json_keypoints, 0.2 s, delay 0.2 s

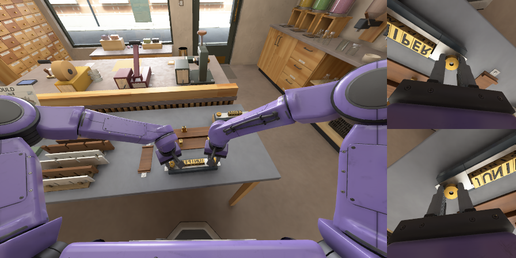R 428 -100 888, 0 0 -100, 22 98 0, 27. L 408 100 888, 0 0 -100, -48 88 0, 27. Base. Camera 129 -1 1458, 66 0 -75, -1 -100 0
{"right": {"points": [428.2, -99.8, 1008.4, 422.9, -122.7, 888.3, 433.1, -76.6, 888.4]}, "left": {"points": [408.7, 99.7, 1008.5, 397.1, 120.7, 888.6, 419.7, 79.2, 888.4]}, "base": [0.0, 0.0, 0.000]}

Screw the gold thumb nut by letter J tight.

{"right": {"points": [427.1, -98.1, 1008.2, 407.1, -103.1, 888.2, 447.0, -92.7, 888.2]}, "left": {"points": [407.7, 100.7, 1008.5, 416.9, 118.4, 888.4, 397.7, 81.8, 888.6]}}
